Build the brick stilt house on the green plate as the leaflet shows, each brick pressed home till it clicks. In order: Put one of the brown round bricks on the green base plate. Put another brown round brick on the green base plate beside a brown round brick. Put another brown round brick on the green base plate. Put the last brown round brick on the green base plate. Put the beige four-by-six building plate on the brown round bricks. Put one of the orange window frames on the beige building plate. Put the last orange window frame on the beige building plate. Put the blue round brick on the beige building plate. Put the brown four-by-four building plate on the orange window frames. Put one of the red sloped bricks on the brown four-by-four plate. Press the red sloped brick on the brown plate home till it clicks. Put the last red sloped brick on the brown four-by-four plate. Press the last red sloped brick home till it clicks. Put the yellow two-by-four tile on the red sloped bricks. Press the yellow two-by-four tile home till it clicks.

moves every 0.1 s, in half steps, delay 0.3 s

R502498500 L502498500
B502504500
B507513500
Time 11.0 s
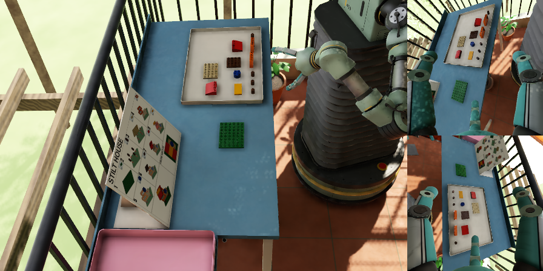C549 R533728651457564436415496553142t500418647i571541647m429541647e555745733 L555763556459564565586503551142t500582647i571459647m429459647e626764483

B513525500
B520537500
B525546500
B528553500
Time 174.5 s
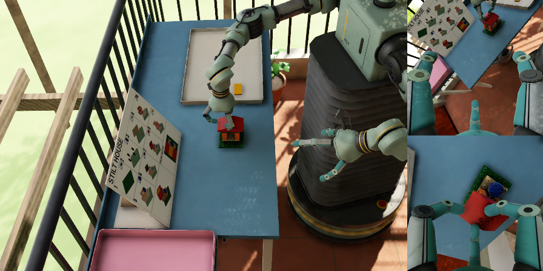C549 R492809533500600499600500493040t500471632i524513630m476513630e522747598 L561763458432564536549502587142t500582647i571459647m429459647e656767431

R501524506t500498500i505506507m494504506
R501516506i506506507m494505506
R501504506i507507507m493505506
R503490504i508507507m492505506
R505478505i509506506
R506468503i509505504m492503504
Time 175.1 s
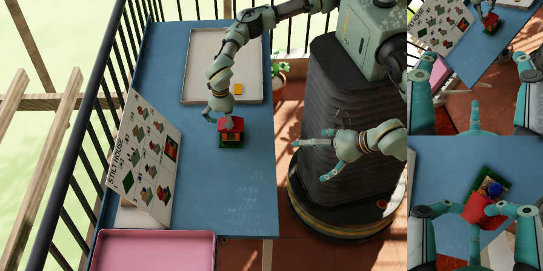C549 R492808534500600499600500493042t500469632i523514631m476515631e522747598 L560763458432564536549502587142t500582647i571459647m429459647e656767431

R505464505i507503502m496501501
R504468503i499498497m503498497
Ri496496496m505497496
R502490502i495496496
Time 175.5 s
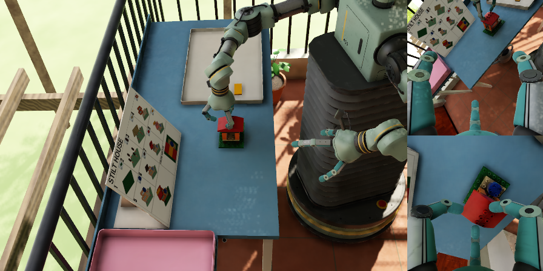C549 R492804534500600500600500493055t500469632i532520637m468519637e521744599 L560763458432564536549502587142t500582647i571459647m429459647e656767431

Rt500500501
Rt500500501
Rt500501500
hold
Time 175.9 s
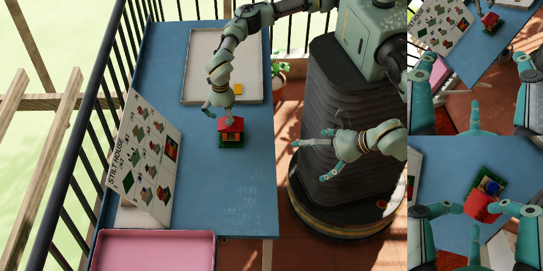C549 R492802534500600500600500493048t500469632i528516633m473516633e521743599 L560763458432564536549502587142t500582647i571459647m429459647e656767431

hold
R504488513500498500500t500499500i498499499m502499499
R509480527500494500500t500502499i494497497m506497497
R514480560500486500500t500499500i498499499m502499499
R522488594500480500500t500503499i495497498m505497498e485504597
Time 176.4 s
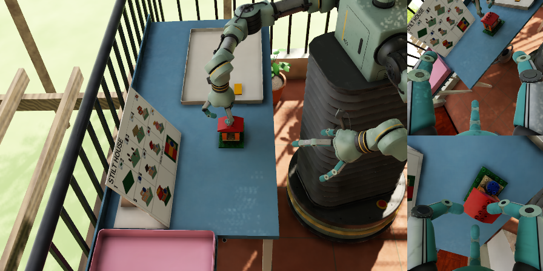C549 R492802534500600500600500493046t500470633i527516633m473516633e521742599 L560763458432564536549502587142t500582647i571459647m429459647e656767431

R529496621500474500500t500499500i503501501m497501501
R533500633500470500500
R534498638500468500500
R534498638500468500500i502501501m498501501
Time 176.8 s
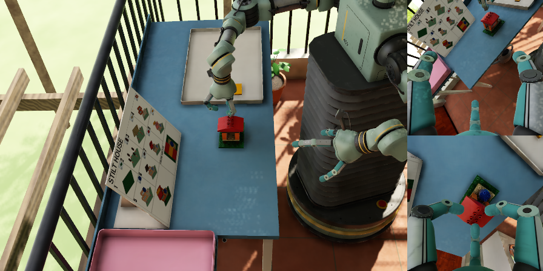C549 R494800544500600500600500501039t500470632i523513631m477513631e519741608 L560763458432564536549502587142t500582647i571459647m429459647e656767431

R534498638500468498500
R534498638500468498500
R534498640500468498500
R534500638500470500500
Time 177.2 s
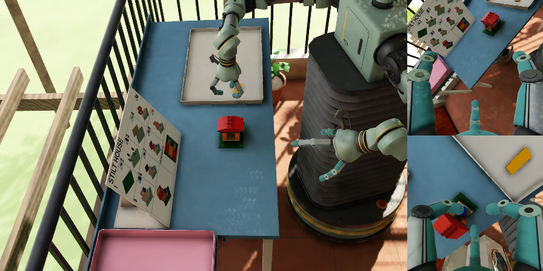C549 R500800569499600499598501521045t500469632i526515632m474515632e520741637 L560763458432564536549502587142t500582647i571459647m429459647e656768431

R532510627502470500500
R528522613502470500500
R521540583
R515554558500488498500
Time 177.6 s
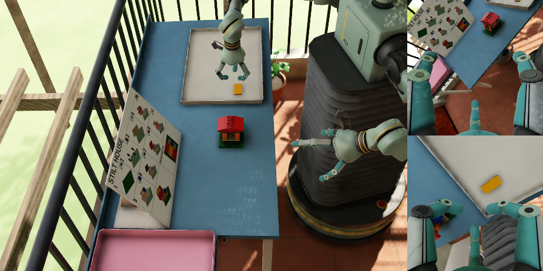C549 R506800591499600499593501538045t500469632i527515632m474515632e527740659 L560763458432564536549502587142t500582647i571459647m429459647e656768431

R508564531
R504568517
R503570506
R502570502
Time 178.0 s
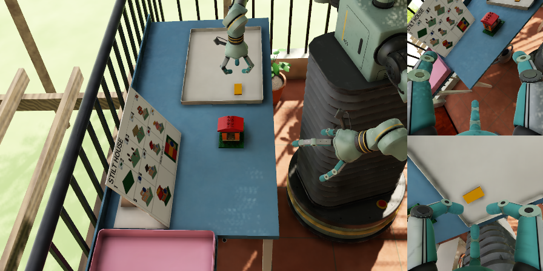C549 R508807602500600500589500546045t500469632i527515632m474515632e532742668 L560763458432564536549502587142t500582647i571459647m429459647e656768431

R502562500
R502548500
R502532502
R502518502
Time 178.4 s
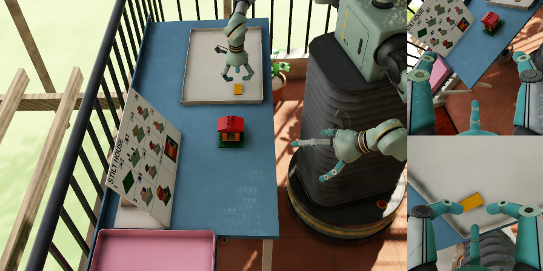C549 R509819603500600500588500547045t500469632i527515632m474515632e533748669 L560763458432564536549502587142t500582647i571459647m429459647e656768431

R502508502
hold
hold
hold
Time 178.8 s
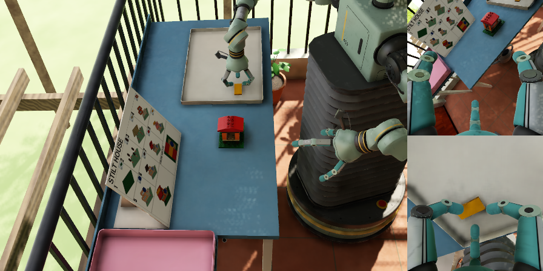C549 R509824603500600500588500547045t500469632i527515632m474515632e533752668 L560763458432564536549502587142t500582647i571459647m429459647e656768431

R500508500
R498518500500502500500
R498526500
R498526500
R500526500
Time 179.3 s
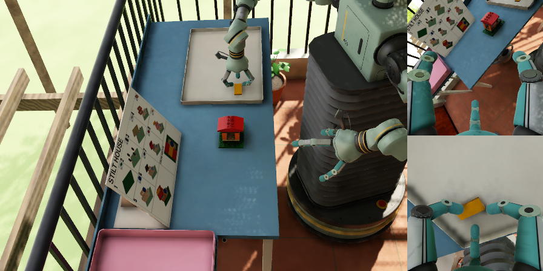C549 R508826603500600500588500547045t500469632i527515632m474515632e533753668 L560763458432564536549502587142t500582647i571459647m429459647e656768431

R502522500
R502516500
hold
hold
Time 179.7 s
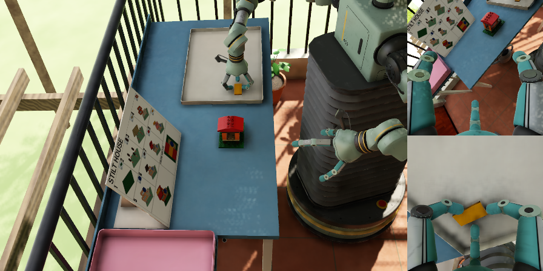C549 R508830603500600500589500546045t500469632i527515632m474515632e533755667 L560763458432564536549502587142t500582647i571459647m429459647e656768431

hold
hold
hold
Rt500503500i496498500m504498500
hold
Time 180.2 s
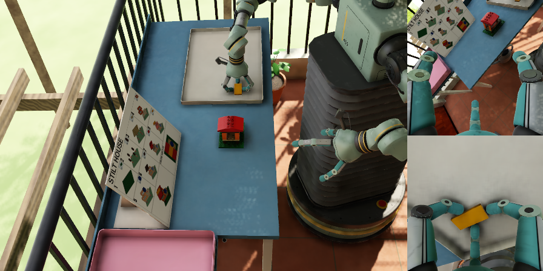C549 R508832603500600500589500546045t500469632i527515632m474515632e534756667 L560763458432564536549502587142t500582647i571459647m429459647e656768431

Ri496498500m504498500
Rt500505500i496498500m504498500
Ri496498500m504498500
Rt500501500i496498500m501499500
Ri498499499m502498499
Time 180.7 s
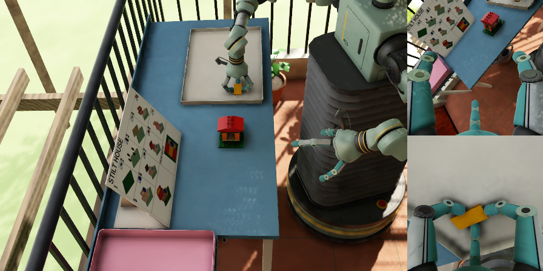C549 R508832603500600500589500546037t500473632i522513632m478513632e534756667 L560763458432564536549502587142t500582647i571459647m429459647e656768431

Rt500503498i496498497m505496497
Rt500504498i495497497m507496497
hold
Rt500506498m507495496
hold
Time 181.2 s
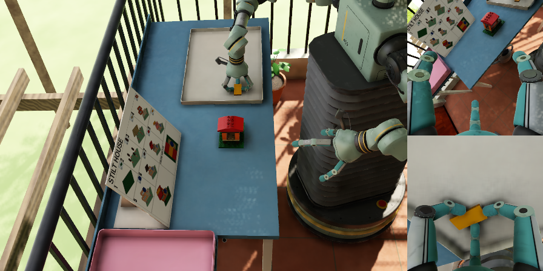C549 R508832603500600500589500546033t500473633i520511631m479513632e534756667 L560763458432564536549502587142t500582647i571459647m429459647e656768431

hold
R502480502t500505498i497498499m505495497
R502460502t500504498
R502436502i498499500m504495498
R502420502i499500500
R502412502t500503498i500501500m503495498
R502408500
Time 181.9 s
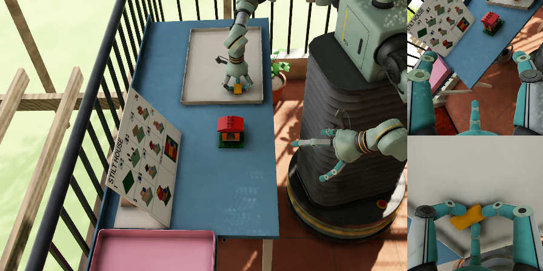C549 R508828603500600500589500546033t500474633i519511631m479513632e533754667 L560763458432564536549502587142t500582647i571459647m429459647e656768431

R499410490i501500500
R497416473t500502499i500499500m502496498
R493432443
R489452414
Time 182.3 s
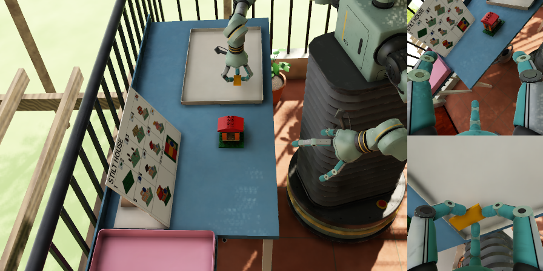C549 R508814603500600500589500546033t500474632i519511631m479513633e533746668 L560763458432564536549502587142t500582647i571459647m429459647e656768431

R486470387
R484482373500502500500
R483488367
R483492365
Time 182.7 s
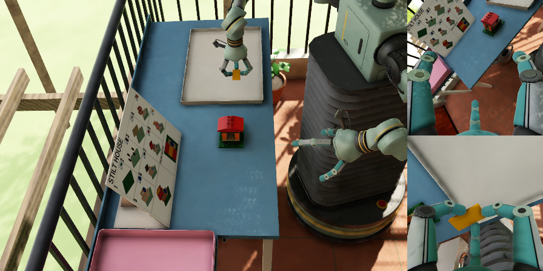C549 R507804593500600500589500546033t500473633i519510631m479513633e527742658 L560763458432564536549502587142t500582647i571459647m429459647e656768431

R485492365
R485492365498502502500
R485492367
R485494369
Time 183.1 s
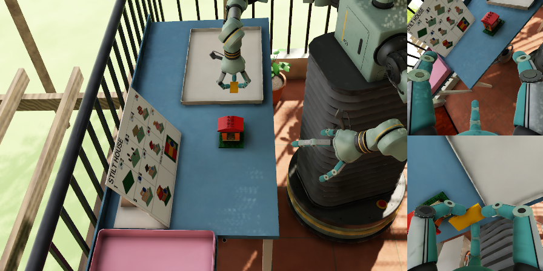C549 R504802571501600500589499545033t500473633i519510631m479513633e520741636 L560763458432564536549502587142t500582647i571459647m429459647e656768431

R485496381500502500500
R489502398
R493514432
R496524465
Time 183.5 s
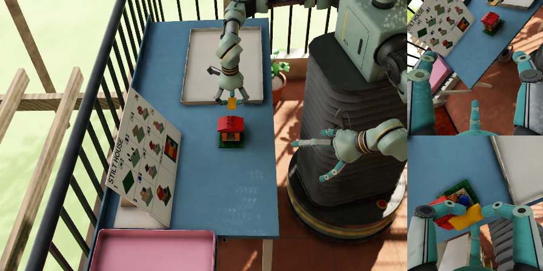C549 R501802548500600500590500544033t500473633i519510631m479513633e518741614 L560763458432564536549502587142t500582647i571459647m429459647e656768431

R499524490
hold
R502504502498500502500
R502498502
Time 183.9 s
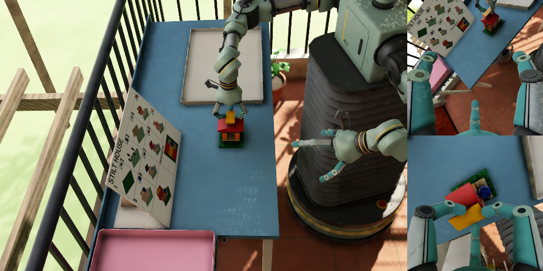C549 R499804537501600500590499544033t500473633i519510631m479513633e520742604 L560763458432564536549502587142t500582647i571459647m429459647e656768431

hold
hold
hold
hold
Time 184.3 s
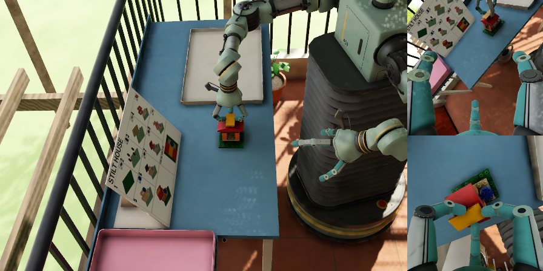C549 R499806537500600500590500544033t500473633i519510631m479513633e520743605 L560763458432564536549502587142t500582647i571459647m429459647e656768431

hold
R501504504
R501508504
R501512504500498500500
R501510504
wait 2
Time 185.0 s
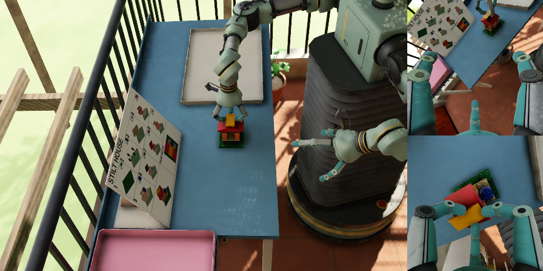C549 R499806537500600500590500544033t500473633i519510631m479513633e520743605 L560763458432564536549502587142t500582647i571459647m429459647e656768431

hold
hold
hold
hold
R501502504
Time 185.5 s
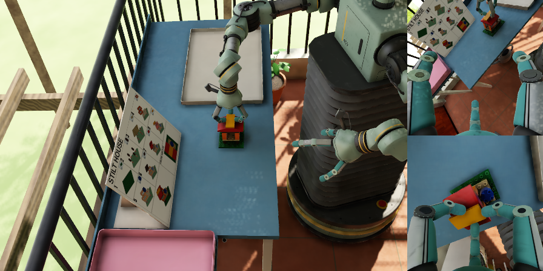C549 R499808537500600500590500544033t500473633i519510631m478512632e520744605 L560763458432564536549502587142t500582647i571459647m429459647e656768431

R501502506
hold
R501500506
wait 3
R502498502m503498499
Rt500501500m501499500
Rt500499500i501500500m499500500
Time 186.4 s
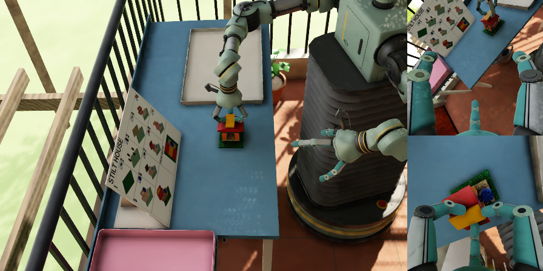C549 R499808538500600500590500544033t500473633i519510631m478512633e520744606 L560763458432564536549502587142t500582647i571459647m429459647e656768431

R502496502t500497500i502501500m498501500
R502490502t500496500i503502500m497502500
R502482502t500496500i504502500m496502500
R502478502t500498500i505503501m497502500
R502478502t500500499
R502484502t500501500i503502501
hold
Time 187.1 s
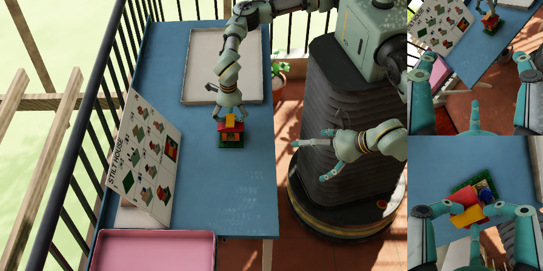C549 R499806538500600500590500545042t500469633i523512632m475514633e520743606 L560763458432564536549502587142t500582647i571459647m429459647e656768431

R502494502
hold
hold
Rt500506500i493496500m508496500
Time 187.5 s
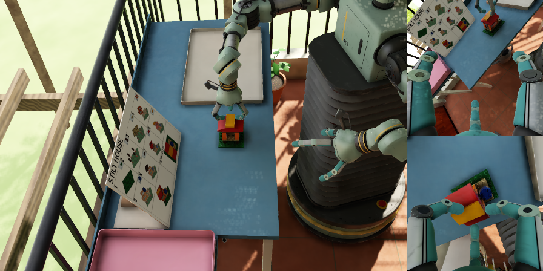C549 R499804538500600500590500545044t500470633i525514632m474515633e519742606 L560763458432564536549502587142t500582647i571459647m429459647e656768431

Rt500510500i490495500m511494500
Rt500513500i489494500m511494500
Rt500510500i495498500m505497500
Rt500507500i496498500m505497500
Rt500501500i497498500
Rt500498499i499499499m501499499
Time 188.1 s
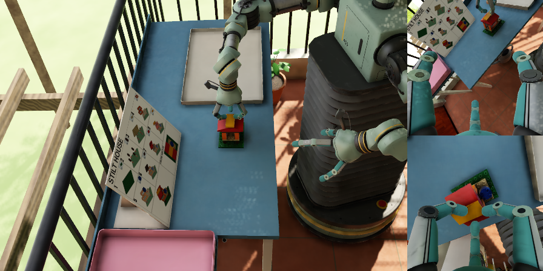C549 R499804538500600500590500544022t500481633i516509633m484509633e519742606 L560763458432564536549502587142t500582647i571459647m429459647e656768431

Rt500502497i494496496m506496496
Rt500502500i499499500m501500500
Rt500504498i495497497m505497497
Rt500506497i491495495m509495494
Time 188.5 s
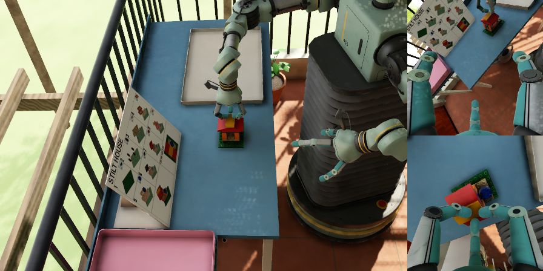C549 R499804538500600500590500545016t500484633i514508633m487508633e519742606 L560763458432564536549502587142t500582647i571459647m429459647e656768431

Rt500500501i501501501m498501501
hold
hold
R502498498i503502502
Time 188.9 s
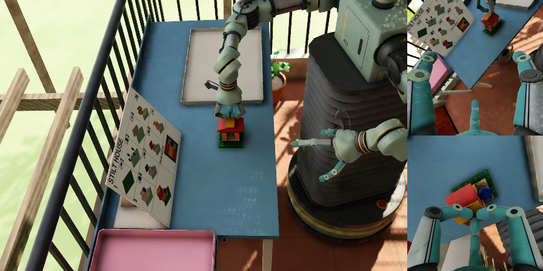C549 R499804538500600500590500545003t500489629i508504629m493503629e519742606 L560763458432564536549502587142t500582647i571459647m429459647e656768431

R502498488
R501502480500502500500
R499504478
R500510484
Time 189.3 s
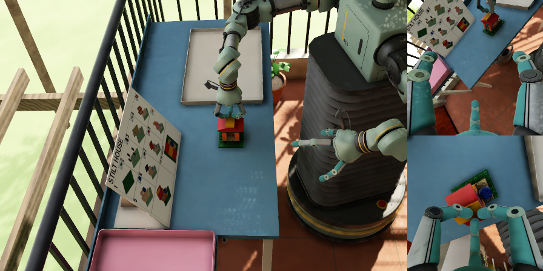C549 R499804537500600500590500544012t500486632i512507632m488507632e520742605 L560763458432564536549502587142t500582647i571459647m429459647e656768431

R501512492
R502514500e503520490
R500514502
R501518504
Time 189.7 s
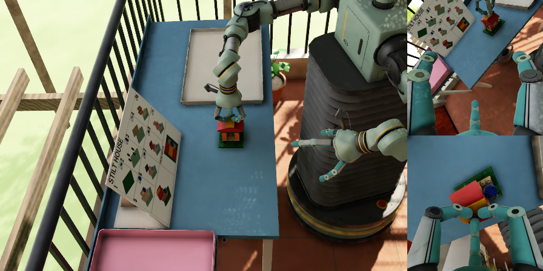C549 R499806534500600500590500544013t500486632i512507632m487507632e520743601 L560763458432564536549502587142t500582647i571459647m429459647e656768431

R501524504t500499501
R501528504m500500501
R501532504t500498502i501500502
R501534504t500498502
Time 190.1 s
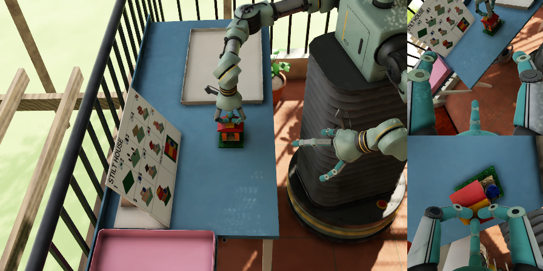C549 R499807533500600499590500544012t500487631i512507631m488507631e521745601 L560763458432564536549502587142t500582647i571459647m429459647e656767431

Rt500501501i498499500m502499500
Rt500503499i495497498m505497498
Rt500505498i493495496m507495496
hold
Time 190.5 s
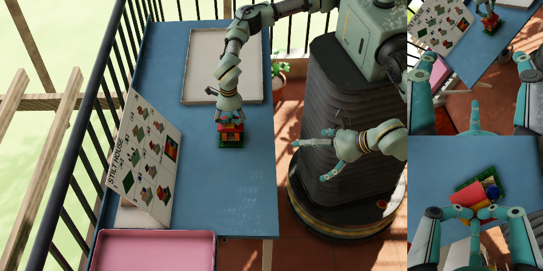C549 R499808533499600499590501544011t500487630i511507630m489507630e521745601 L560763458432564536549502587142t500582647i571459647m429459647e656767431

Rt500501502i497498500m503498500
R503520506i498500501
R503508506t500495504i503503503m497501503
R503492506t500486506i513509505m488507505
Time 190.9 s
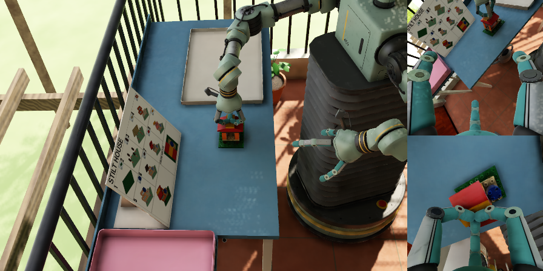C549 R498809533499600499590501544001t500491627i507503627m492505627e521746601 L560763458432564536549502587142t500582647i571459647m429459647e656767431

R503474506t500479506i519512506m481511506
R501458504t500478506i520512505m481511505
R504446503t500484503m487508502
R504446503t500495500i505503500m495503500
R504458503t500500499i501501500
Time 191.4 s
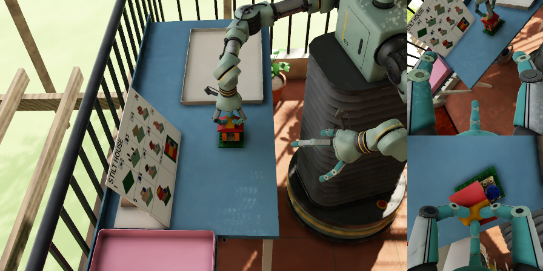C549 R498807534500600500590500544030t500476632i519511631m481511632e521745601 L560763458432564536549502587142t500582647i571459647m429459647e656767431

Rt500502499
hold
Rt500501500
hold
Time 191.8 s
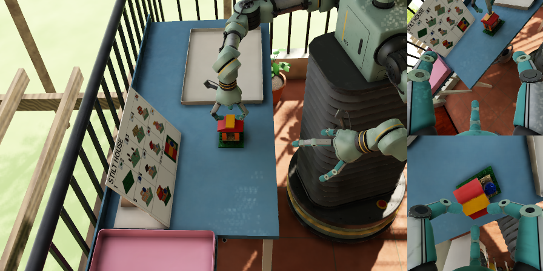C549 R499799534500600500590500544048t500468633i527516632m473516632e520739601 L560763458432564536549502587142t500582647i571459647m429459647e656767431

hold
R503480504t500498503i504502506m496502506
R505462509500500502500t500493510i508505513m492505513
R513448522493500509500t500480513i517510513m483510513
R524444535488500517500t500476510i519511508m481511508
